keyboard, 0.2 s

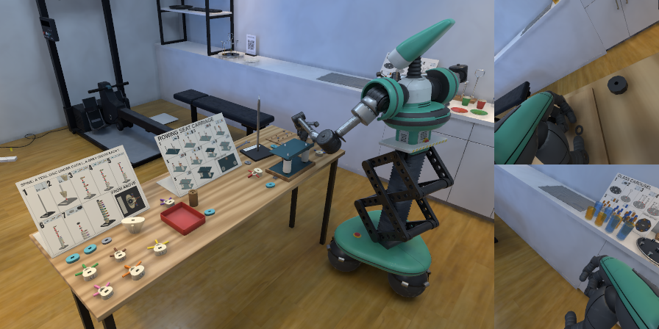R 884 771 2270, -32 94 13, 36 -1 93, 34, tips 16 13 110, 15 80 110, 6 44 74, -10 40 66, -21 39 60. L 354 932 1920, 0 100 0, -44 0 -90, 12, tips 17 -28 106, 17 -66 108, 6 -43 75, -10 -40 66, -21 -39 60. Base. Camera 940, 0 49 87, 100 -1 0

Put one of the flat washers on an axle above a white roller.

L> f4
